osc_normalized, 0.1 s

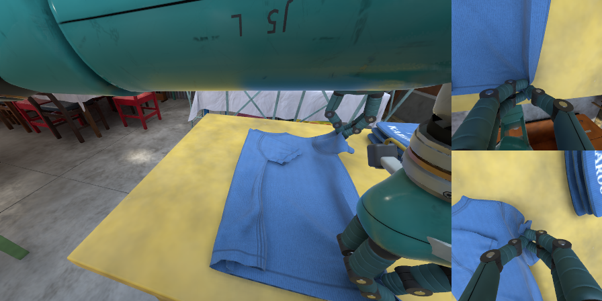R 528 -288 892, 6 -16 -99, -50 -86 11, 0, tips 0 -6 146, 12 4 147, -12 6 147. L 249 -175 849, -6 -20 -98, -26 -94 21, 0, tips 0 5 145, 12 -6 146, -12 -6 146. Base. Head 0 35. Camera 196 0 1057, 82 0 -57, 0 -100 0

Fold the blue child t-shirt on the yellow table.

[0.010, 0.057, 0.030, -0.042, 0.010, 0.061, 1.00, 0.000, 0.000, 0.000, 0.000, 0.000, 0.000, 0.000, 0.000, 0.000, 0.003, 0.021, 0.006, -0.045, 0.016, 0.000, 1.00, 0.000, 0.000, 0.000, 0.000, 0.000, 0.000, 0.000, 0.000, 0.000, 0.000, 0.000, 0.000, 0.000, 0.000]
